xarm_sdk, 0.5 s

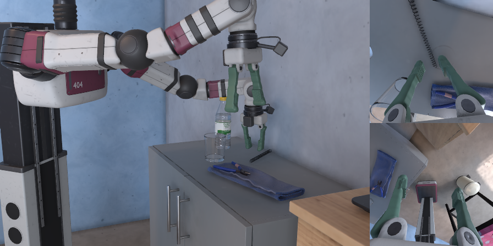R 595 -85 304, 9 -3 -100, -30 -95 0, 100. L 490 462 59, 4 12 -99, 96 -29 0, 32. Camera 825 -977 457, -38 90 -21, 92 39 0
right.set_servo_cartesian([595.3, -85.3, 304.5, 179.8, -5.4, -17.3])
right.set_gripper_position(850)
left.set_servo_cartesian([490.5, 461.9, 59.1, -179.9, -7.3, 73.1])
left.set_gripper_position(270)

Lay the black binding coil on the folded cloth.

right.set_servo_cartesian([595.3, -85.5, 304.5, 179.8, -5.3, -17.3])
left.set_servo_cartesian([491.2, 466.9, 57.4, -180.2, -7.8, 77.6])
